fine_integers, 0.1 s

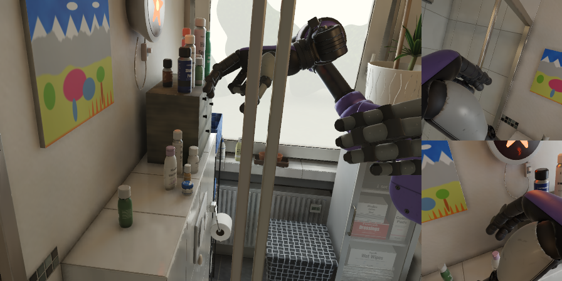R 559 -575 345, 74 0 -67, 14 -98 15, 114, tips 26 7 218, 41 145 219, 11 148 219, -17 71 115, -37 69 105. L 585 -136 366, 39 -81 -44, -90 -21 -39, 168, tips 26 18 216, 37 -182 218, 7 -183 219, -22 -184 213, -49 -181 180. Camera 1220 190 597, -58 -73 -36, -79 61 4
55906,-57532,34479,27845,2930,12333,11376,2642,675,21786,4138,14548,21950,1069,14794,21926,-1704,7052,11545,-3732,6873,10473,58454,-13644,36570,16962,-17050,14113,16800,2625,1848,21620,3687,-18233,21832,697,-18292,21926,-2192,-18394,21276,-4907,-18076,18001

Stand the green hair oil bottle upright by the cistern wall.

60549,-58049,31959,28139,3359,11825,9421,2642,1775,21786,4138,13348,21950,1069,13594,21926,-1696,6990,11589,-3645,6826,10499,58414,-13644,36588,16908,-17076,14099,16800,2625,1848,21620,3687,-18233,21832,697,-18292,21926,-2191,-18394,21276,-4907,-18076,18001
